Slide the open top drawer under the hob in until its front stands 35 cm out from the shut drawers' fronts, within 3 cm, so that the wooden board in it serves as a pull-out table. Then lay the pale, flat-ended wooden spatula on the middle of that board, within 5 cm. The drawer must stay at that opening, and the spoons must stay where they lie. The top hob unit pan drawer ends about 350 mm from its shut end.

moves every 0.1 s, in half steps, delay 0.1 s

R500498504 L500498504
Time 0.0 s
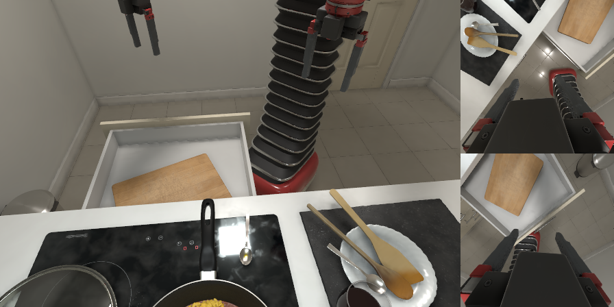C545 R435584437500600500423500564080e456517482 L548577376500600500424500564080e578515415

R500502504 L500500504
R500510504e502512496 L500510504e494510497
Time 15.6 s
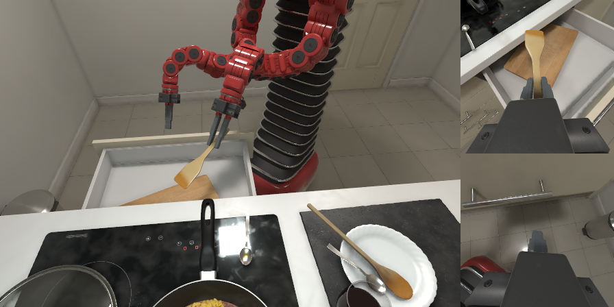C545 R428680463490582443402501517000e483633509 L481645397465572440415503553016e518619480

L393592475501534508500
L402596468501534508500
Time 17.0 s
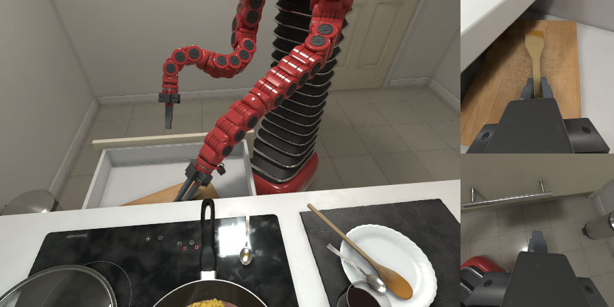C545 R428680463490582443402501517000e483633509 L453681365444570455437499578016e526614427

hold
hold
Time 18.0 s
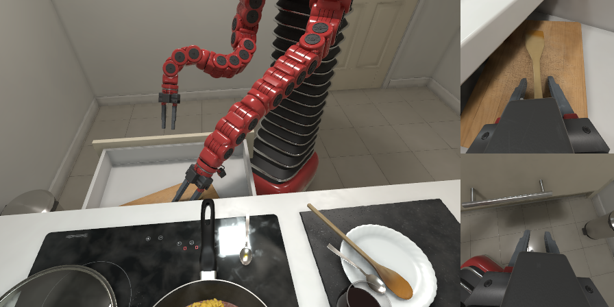C545 R428680463491582443402501518038e483633509 L453681363444570455437499578044e525615427

hold
hold
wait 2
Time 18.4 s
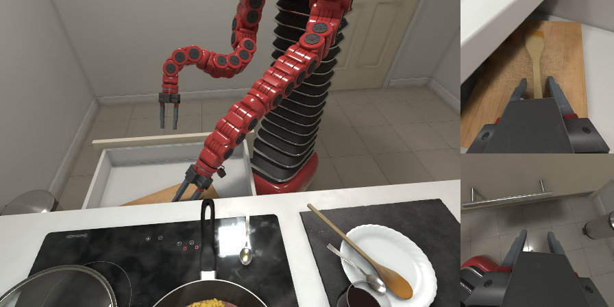C545 R429680463491582443402501517044e483633509 L453681363444570455437499578044e525615427

L505490506
L507474507
L513454513
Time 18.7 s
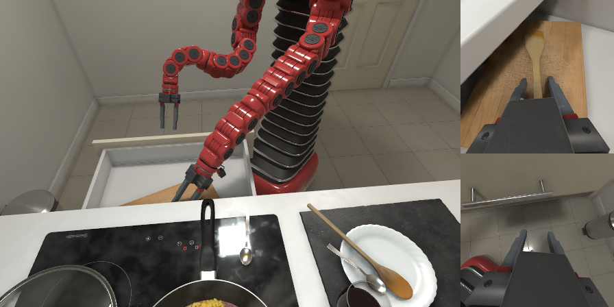C545 R429680463491582443402501517044e483633509 L453681363444570455437499578044e525614427

L518430522
L525412530
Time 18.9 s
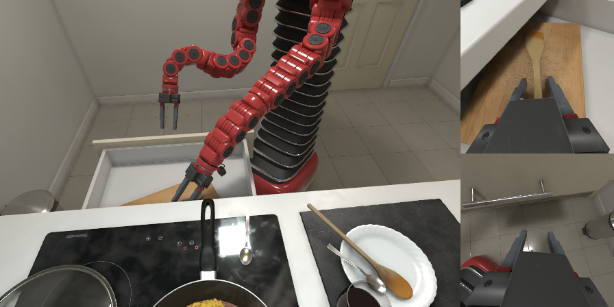C545 R429680463491582443402501517044e483633509 L453678364444570455437500577044e527613426

L528398537e542488538
L528392541e527490552
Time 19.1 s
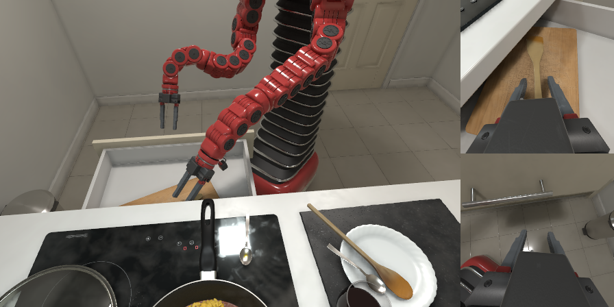C545 R429680463491582443402501517044e483633509 L455672366444570455437500577044e531613429

L528394541e504496560
L528406535500500500500e484504562
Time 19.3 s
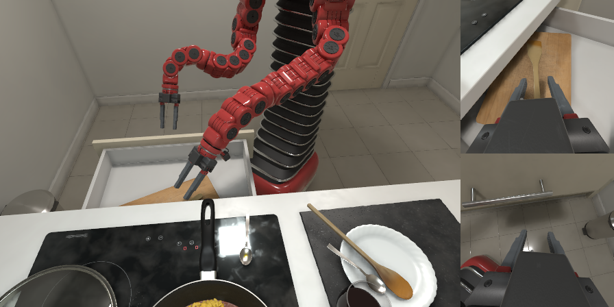C545 R429680463491582443402501518044e483633509 L457664369444569454437500577044e534613433

L525430528e475508553
L518456520e476508537
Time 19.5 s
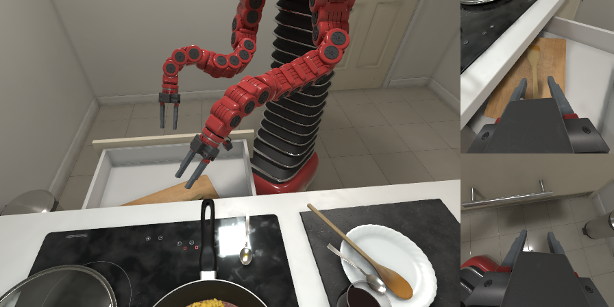C545 R429680463491582443402501518044e483633509 L459655372444569454437500578044e533613438

R500496502 L511476513
hold
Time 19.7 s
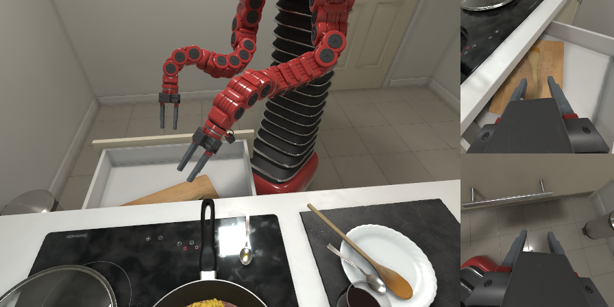C545 R429680463491582443402501517044e483633509 L461650373444569454437499577044e531613442

R500498502
hold
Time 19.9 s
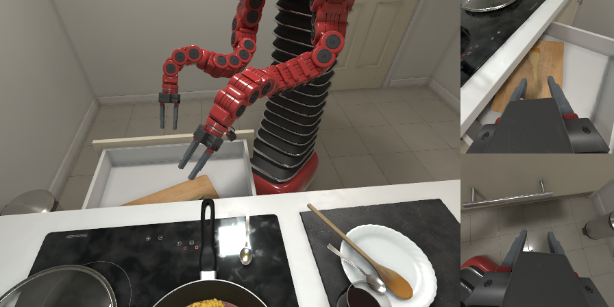C545 R429680463491582443402501517044e483633509 L462649374444569454437500577044e530614443

L500498504
hold
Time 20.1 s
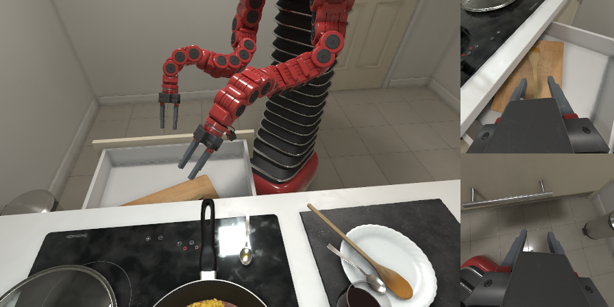C545 R429680463491582443402501517044e483633509 L462649374444569455437500577044e530614444

hold
hold
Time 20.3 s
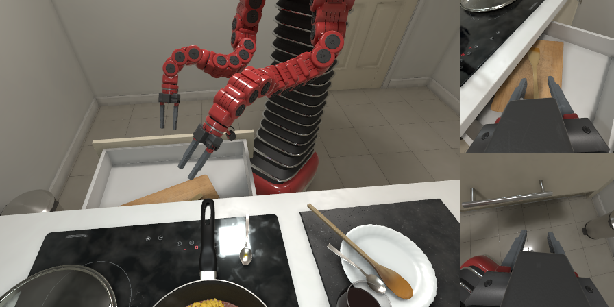C545 R428680463490582443402501518044e483633509 L461650374444569455437500577044e530614444

hold
hold
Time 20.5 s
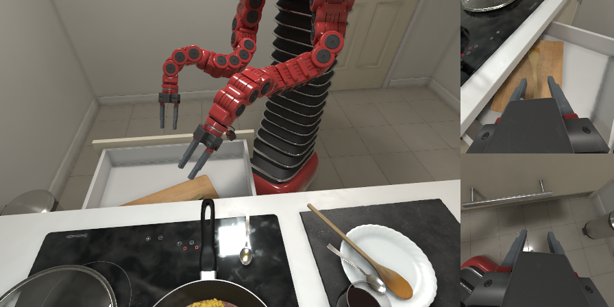C545 R428680463490582443402501518044e483633509 L461650374444569455437500577044e530614444

hold
hold
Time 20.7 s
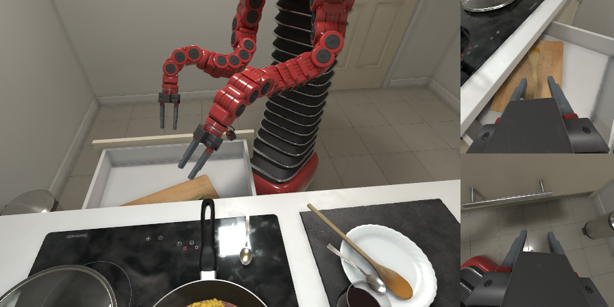C545 R428680463490582443402501518044e483633509 L461650374444569455437500577044e530614444

hold
hold
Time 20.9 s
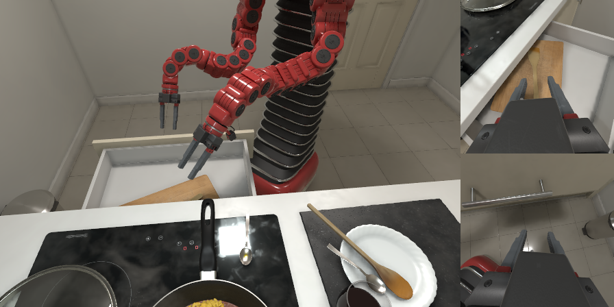C545 R428680463490582443402501518044e483633509 L461650374444569455437500577044e530614444

done
